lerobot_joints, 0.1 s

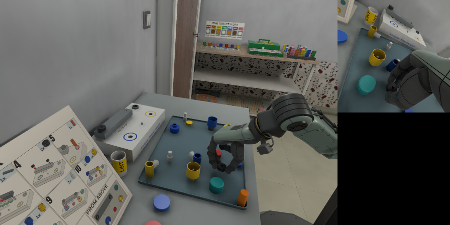R joints -27 -6 129 -32 -101 49, 461 82 847, 0 1 -100, 82 -57 0, 20, tips 20 36 149, 31 76 150, 8 75 150, -13 48 76. Torso joints 620. Base. Camera 581 572 1291, 10 -87 -49, -99 -13 4
{"j1.pos": -26.6, "j2.pos": -6.3, "j3.pos": 129.0, "j4.pos": -32.2, "j5.pos": -100.9, "j6.pos": 48.9, "grip.pos": 17, "thumb_x.pos": 20.1, "thumb_y.pos": 36.4, "thumb_z.pos": 148.5, "index_x.pos": 30.5, "index_y.pos": 75.7, "index_z.pos": 149.9, "middle_x.pos": 8.3, "middle_y.pos": 75.3, "middle_z.pos": 150.3, "ring_x.pos": -13.5, "ring_y.pos": 48.3, "ring_z.pos": 75.9, "t1.pos": 619.6, "forward.pos": 0.0, "left.pos": 0.0, "turn_left.pos": 0.0}

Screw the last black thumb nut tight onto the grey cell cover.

{"j1.pos": -20.8, "j2.pos": -2.1, "j3.pos": 130.9, "j4.pos": -28.3, "j5.pos": -102.0, "j6.pos": 38.6, "grip.pos": 4, "thumb_x.pos": 20.4, "thumb_y.pos": 43.6, "thumb_z.pos": 146.8, "index_x.pos": 30.1, "index_y.pos": 71.0, "index_z.pos": 148.9, "middle_x.pos": 8.2, "middle_y.pos": 70.6, "middle_z.pos": 148.7, "ring_x.pos": -13.5, "ring_y.pos": 48.3, "ring_z.pos": 73.1, "t1.pos": 619.6, "forward.pos": 0.0, "left.pos": 0.0, "turn_left.pos": 0.0}
